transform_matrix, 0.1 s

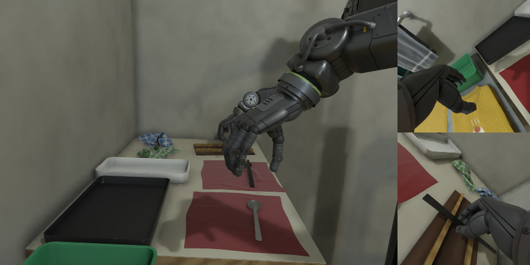R 472 -425 50, 0 0 -100, 100 9 0, 7, tips 12 29 104, 19 49 105, 5 49 105, -8 36 47, -18 35 43. L 463 345 217, 0 0 -100, -98 -17 0, 50, tips 12 -8 104, 18 -71 106, 3 -71 105, -10 -71 102, -23 -73 92. Base. Camera 529 780 373, 5 -97 -24, -100 -6 2
right matrix: -0.085 0.996 0.001 0.472 0.996 0.085 0.001 -0.425 0.001 0.001 -1.000 0.050; gripper: 0.007; thumb: 0.012 0.029 0.104; index: 0.019 0.049 0.105; middle: 0.005 0.049 0.105; ring: -0.008 0.036 0.047; little: -0.018 0.035 0.043
left matrix: 0.174 -0.985 -0.005 0.463 -0.985 -0.174 0.000 0.345 -0.001 0.005 -1.000 0.217; gripper: 0.050; thumb: 0.012 -0.008 0.104; index: 0.018 -0.071 0.106; middle: 0.003 -0.071 0.105; ring: -0.010 -0.071 0.102; little: -0.023 -0.073 0.092
base: 0.000 0.000 0.000

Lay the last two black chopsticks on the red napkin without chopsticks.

right gripper: 0.000; thumb: 0.012 0.038 0.102; index: 0.019 0.045 0.104; middle: 0.005 0.045 0.103; ring: -0.009 0.036 0.047
left matrix: 0.174 -0.985 -0.005 0.462 -0.985 -0.174 0.000 0.344 -0.001 0.005 -1.000 0.217; middle: 0.003 -0.070 0.105
base: 0.000 0.007 0.000
